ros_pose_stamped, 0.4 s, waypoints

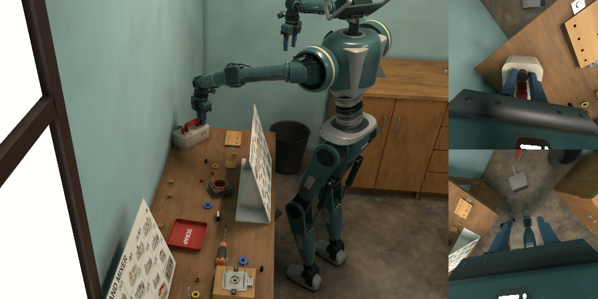R 431 -141 371, 0 -1 -100, 4 -100 1, 56. L 573 328 77, 0 -1 -100, -99 16 0, 26. Base. Camera -878 1694 1275, 57 -60 -56, -72 -70 2
right_pose: {position: {x: 0.4308, y: -0.1407, z: 0.3711}, orientation: {x: 1.000, y: 0.021, z: -0.002, w: 0.006}}
right_gripper: {position: 0.0564}
left_pose: {position: {x: 0.5726, y: 0.3275, z: 0.0774}, orientation: {x: 0.647, y: -0.763, z: 0.005, w: 0.003}}
left_gripper: {position: 0.0257}
base: {forward: 0.0000, left: 0.0000, turn_left: 0.000}

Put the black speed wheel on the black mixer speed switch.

right_pose: {position: {x: 0.4302, y: -0.1406, z: 0.3718}, orientation: {x: 1.000, y: 0.021, z: -0.001, w: 0.005}}
left_pose: {position: {x: 0.5526, y: 0.3125, z: 0.1223}, orientation: {x: 0.646, y: -0.764, z: 0.005, w: 0.001}}
left_gripper: {position: 0.0377}
